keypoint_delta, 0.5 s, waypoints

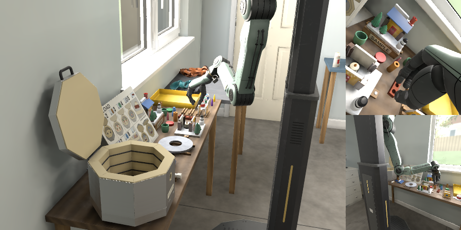R 140 716 1964, 0 99 11, -96 -3 28, 14, tips 19 39 149, 31 73 150, 9 73 150, -13 48 80. Base. Camera 846, 0 38 93, 100 -1 0

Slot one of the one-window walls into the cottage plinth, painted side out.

R526529635494500478502501474t500500500i500500500m500500500r500500500 B500500500
